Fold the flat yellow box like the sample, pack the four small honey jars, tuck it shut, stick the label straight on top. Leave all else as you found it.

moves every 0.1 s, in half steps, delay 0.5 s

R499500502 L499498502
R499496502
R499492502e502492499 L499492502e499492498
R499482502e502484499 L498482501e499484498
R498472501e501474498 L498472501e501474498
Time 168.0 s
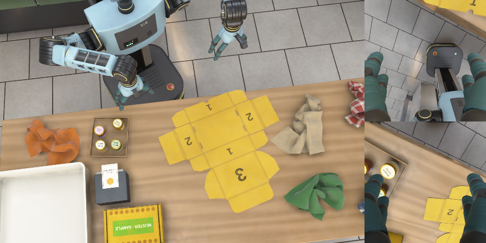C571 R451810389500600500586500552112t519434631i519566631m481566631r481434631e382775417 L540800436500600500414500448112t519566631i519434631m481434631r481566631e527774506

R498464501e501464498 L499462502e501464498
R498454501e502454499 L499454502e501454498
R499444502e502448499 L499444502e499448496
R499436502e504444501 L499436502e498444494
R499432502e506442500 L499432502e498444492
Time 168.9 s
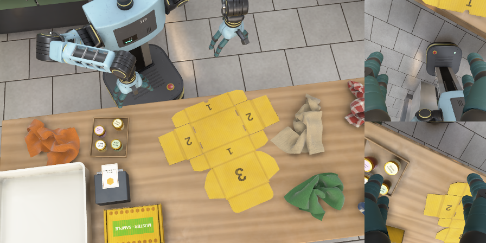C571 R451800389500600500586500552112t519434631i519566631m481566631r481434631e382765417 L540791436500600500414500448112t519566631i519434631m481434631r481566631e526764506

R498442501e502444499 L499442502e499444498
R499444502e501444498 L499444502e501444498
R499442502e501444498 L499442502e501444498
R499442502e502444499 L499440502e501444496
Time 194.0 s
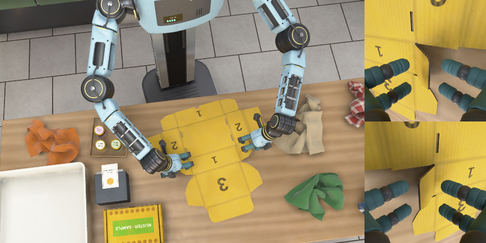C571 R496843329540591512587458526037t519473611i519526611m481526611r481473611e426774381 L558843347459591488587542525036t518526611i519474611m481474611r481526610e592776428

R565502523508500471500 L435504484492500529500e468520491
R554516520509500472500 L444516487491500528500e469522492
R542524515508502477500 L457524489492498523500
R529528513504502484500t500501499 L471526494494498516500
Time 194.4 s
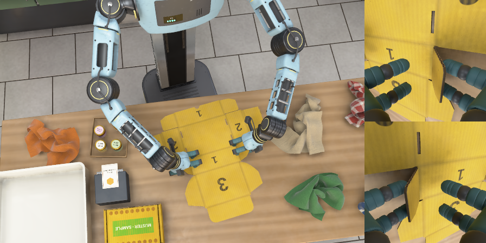C571 R505842332544589512585455525037t519473611i519526611m481526611r481473611e431775381 L548842344456589487586545525036t518526611i519474611m481474611r481526610e588777425

R517528510 L480528497
R510520507 L490520501
R503508503500500500500 L494508502500500500500
R491486498498500507500t500499501 L508486506502500493500
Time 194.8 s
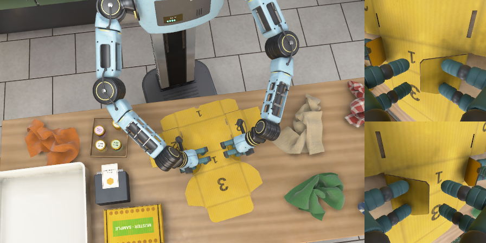C571 R515843335556581517578442523037t519473611i519526611m481526611r481473611e435780382 L539843342444581484578558523036t518526611i519474611m481474611r481526610e584780424

R478468496496500514500 L519468509504500484500
R462462490492500523500e476464482 L537462514505500476500
R449470488492500529500e477460484 L549468517508500471500
R442486488492500529500 L556486519509500472500
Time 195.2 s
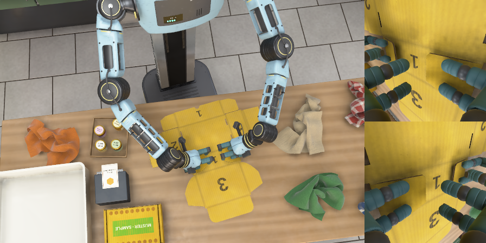C571 R517847335559579517576439522036t519474610i519526611m481526611r481474611e437782383 L536847341441579483576562522036t518526610i519474611m481474611r481526610e581782424

R442500494494500523500 L553500524508500477500
R446504528496500516500 L530504554
R449502569 L504502586
R450498602 L487498614e576498569
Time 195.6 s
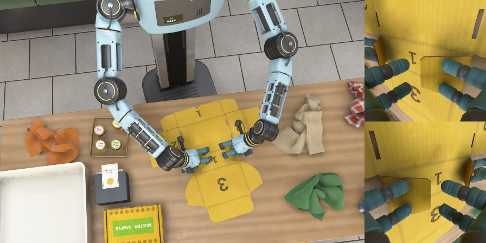C571 R512843334550585514582448524037t519473611i519526611m481526611r481473611e434777381 L541843342450585485582552524036t518526611i519474611m481474611r481526610e585779424

R447498618 L481498628
R438500618 L489500632502502499500
R429504612502498499500e400486542 L499504632
R422506606 L509508631
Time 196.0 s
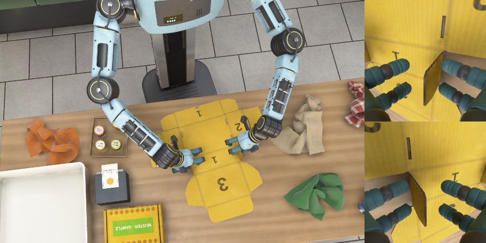C571 R503843336541590511587457525037t519473611i519526611m481526611r481473611e426775381 L547843349459590488587543526036t518526611i519474611m481474611r481526610e592777429

R417508603 L513508632
R416510604 L516508633
R420508598 L516508627
R442506571 L510506593
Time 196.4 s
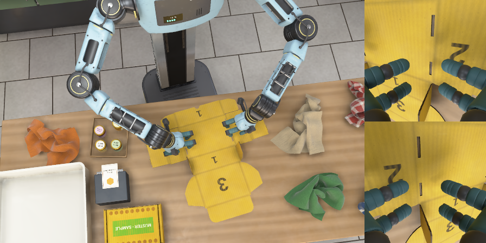C571 R494843354540591510587458525037t519473611i519526611m481526611r481473611e408774387 L546843369460591487587542525036t518526611i519474611m481474611r481526610e604776442

hold
L502502520
hold
R499500502
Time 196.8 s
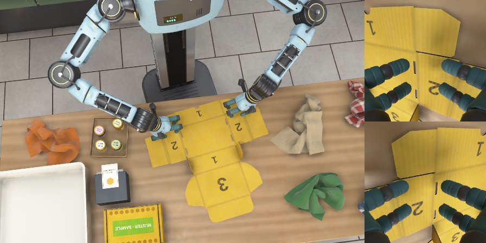C571 R481844370541591511587458525037t519473611i519526611m481526611r481473611e393771396 L548844390460591487587542525036t518526611i519474611m481474611r481526610e613773457

hold
hold
hold
R503514503 L496514501
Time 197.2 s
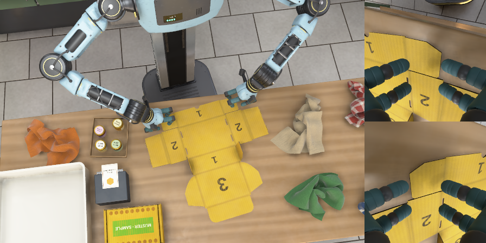C571 R477845374541591511587458525037t519473611i519526611m481526611r481473611e389769399 L549845396459591488587542525036t518526611i519474611m481474611r481526610e614772462

R505530503 L494530500
R506534505 L492534500
R505528503 L492528502
R507516504 L490516501
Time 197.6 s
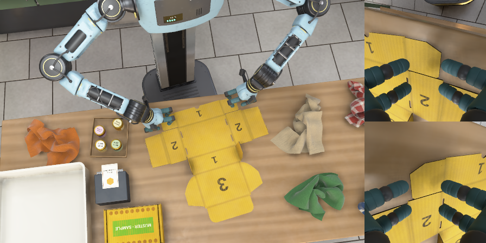C571 R477845375541591512587458525037t519473611i519526611m481526611r481473611e389769399 L549845396459591488587542525036t518526611i519474611m481474611r481526610e614772462

R510508505 L487508500
R512502505 L489504499
R512498505 L489500499
R507492504 L492492500
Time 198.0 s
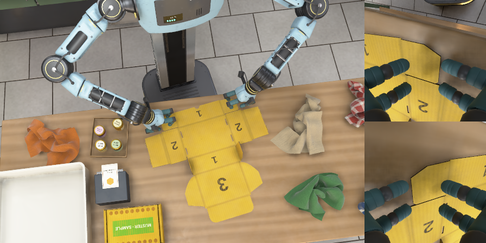C571 R478850375541591512587458525037t519473611i519526611m481526611r481473611e391771399 L548850396459591488587542525036t518526611i519474611m481474611r481526610e613774461

R506482505 L494482500
R506472505 L494470500
R510462505t500501499 L489462499e504484493
R516454506r500501499 L482456497
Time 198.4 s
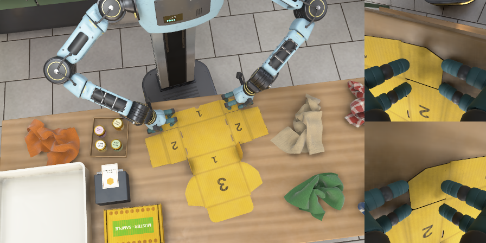C571 R479851375541591512587458525037t519473611i519526611m481526611r481473611e392773398 L547851395459591488587542525036t518526610i519474611m481474611r481526610e612775460

R523452508 L476452495
R534452511 L464452492
R544454514t500501499 L455454488
R553460518 L446460485
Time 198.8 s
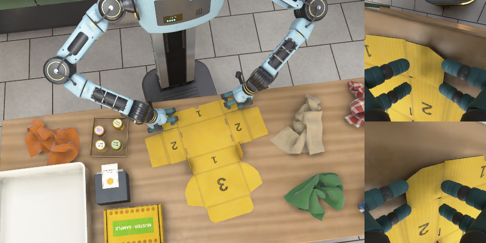C571 R480847376540591512587458526037t519473611i519526611m481526611r481473611e391771398 L546847395460591488587542525037t518527611i519474611m481474611r481527611e613774459

R560468520e535506471 L437468483
R564480521r500499501e543510469 L430482481
R564490521t500499501 L432490482
R546488516 L452490487
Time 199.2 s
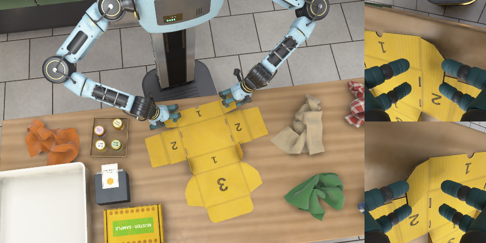C571 R484839377540591511587458526036t519474610i519526611m481526611r481474610e393770396 L542839394460591488587542525036t518526611i519474611m481474611r481526611e613772457

R516486506r500498502 L482488497r500502502
R466490491t500499501 L535492513t500502502r500502502
R422504481r500499500 L576504526r500501501
R404534478 L593534533t501500500
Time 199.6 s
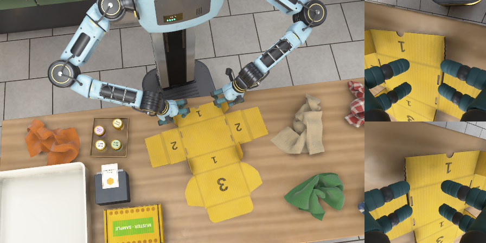C571 R494835380540591511587458526035t519475609i519526611m481526611r481475610e399771392 L532835391460591488587542525035t518525609i519474611m481474611r481525609e609774449

R410558478r500500499 L586558531t500499499
R439554484 L560554520
L534534511
R486514496
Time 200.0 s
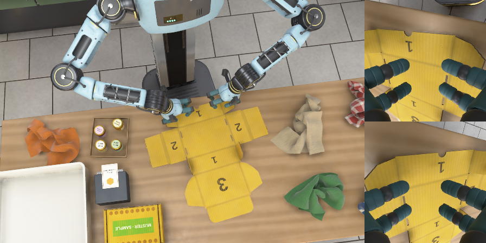C571 R492834379541591512587458525036t519474611i519526611m481526611r481473611e396770393 L534834391460591488587542525037t518527611i519474611m481474611r481527611e611773452

hold
hold
hold
R514508506 L482508497
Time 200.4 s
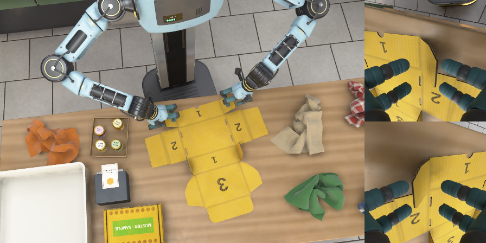C571 R480841376541590512587457525036t519474611i519526611m481526611r481474610e390769398 L545841395459590488587543525036t518526610i519474611m481474611r481527611e614772460

R532514509 L466514489
R546508514 L450508485
R555494517 L443494483498498501500
R562486521502500493500 L437486483496498507500e481512462
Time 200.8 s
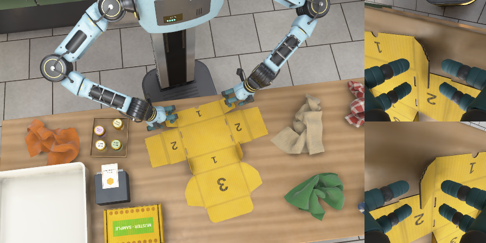C571 R480842376541591512587458525036t519474611i519526611m481526611r481474610e390769398 L546842395459591488587542525036t518526610i519474611m481474611r481527611e614772460

R569484524504500484500 L430484483494500516500
R569492524505500476500 L430492483493500525500
R564502521508500471500e519520494 L434502482492500529500
R555514517508500471500r500499501 L446514487491500528500t500501501
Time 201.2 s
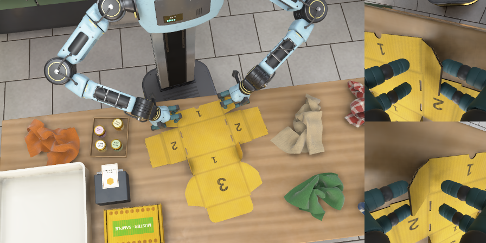C571 R486843377541591512587458525036t519474611i519526611m481526611r481474610e394772396 L540843393459591488587542525036t518526610i519474611m481474611r481527611e611775456

R542524515507500475500 L457524489492500523500
R528528511 L471528494494500516500r500499499
R519526507502500491500 L480528495
R510520505 L487520500
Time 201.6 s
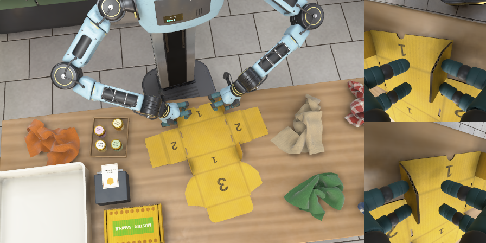C571 R497842381550586514582448524036t519474611i519526611m481526611r481474610e398775394 L529842390450585486582552524036t518526610i519474611m481474611r481527611e608778452

R503508503 L496508501t500499499
R491486498498500507500 L507488504502498493500
R478468496494500514500 L521468508504498484500
R462464490492500523500 L537464512507500475500
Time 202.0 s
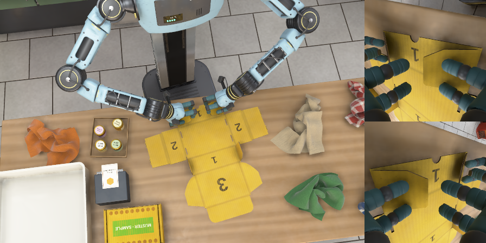C571 R503846382558579517576439522036t519473611i519526611m481526611r481473611e401779394 L523846388441579483576561522037t518527611i519474611m481474611r481526611e606782451

R450472487492500529500 L551470517508500471500r500501501
R444488485492500529500 L555488517508500471500t500501501
R446500478493500525500 L556500513508500477500
R471504450 L553506476506500484500
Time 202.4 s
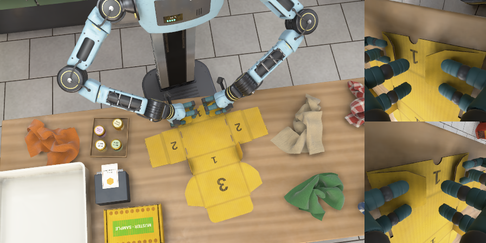C571 R502845382556581516578441523036t519473611i519526611m481526611r481473611e400778394 L523845388443581483577559523036t518526610i519474611m481474611r481526610e606782451

R494502416 L550502435
R504500393 L558500406
R493498383 L570498403500500500500
R463496394 L590496430
